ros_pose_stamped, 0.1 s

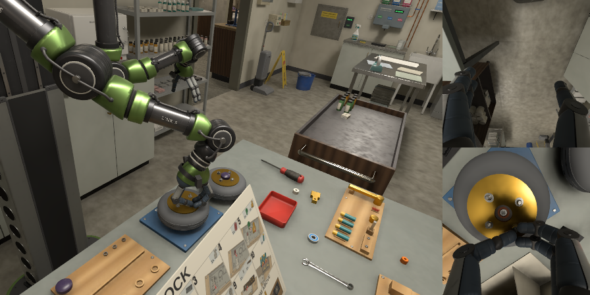R 531 64 76, 4 5 -100, 60 80 6, 0, tips 0 -8 128, 12 10 131, -12 5 129. L 167 551 193, 4 13 -99, -98 17 -1, 126, tips 0 75 145, 12 -74 147, -12 -74 147. Base. Camera 837 -486 648, -35 79 -50, 88 46 12
right_pose: {position: {x: 0.5309, y: 0.0640, z: 0.0762}, orientation: {x: 0.316, y: 0.948, z: 0.028, w: 0.012}}
right_gripper: {position: 0.0000}
right_thumb: {thumb_x: 0.0000, thumb_y: -0.0081, thumb_z: 0.1281}
right_index: {index_x: 0.0115, index_y: 0.0100, index_z: 0.1308}
right_middle: {middle_x: -0.0115, middle_y: 0.0051, middle_z: 0.1286}
left_pose: {position: {x: 0.1666, y: 0.5507, z: 0.1930}, orientation: {x: -0.642, y: 0.764, z: 0.039, w: 0.057}}
left_gripper: {position: 0.1261}
left_thumb: {thumb_x: 0.0000, thumb_y: 0.0752, thumb_z: 0.1454}
left_index: {index_x: 0.0115, index_y: -0.0741, index_z: 0.1465}
left_middle: {middle_x: -0.0115, middle_y: -0.0741, middle_z: 0.1465}
base: {forward: 0.0000, left: 0.0000, turn_left: 0.000}

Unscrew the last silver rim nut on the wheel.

right_pose: {position: {x: 0.5303, y: 0.0674, z: 0.0753}, orientation: {x: -0.006, y: 1.000, z: 0.009, w: 0.006}}
right_thumb: {thumb_x: 0.0000, thumb_y: -0.0036, thumb_z: 0.1258}
right_index: {index_x: 0.0115, index_y: 0.0036, index_z: 0.1278}
right_middle: {middle_x: -0.0115, middle_y: 0.0049, middle_z: 0.1285}
left_pose: {position: {x: 0.1668, y: 0.5505, z: 0.1931}, orientation: {x: -0.642, y: 0.764, z: 0.039, w: 0.057}}
base: {forward: -0.0002, left: -0.0001, turn_left: 0.000}
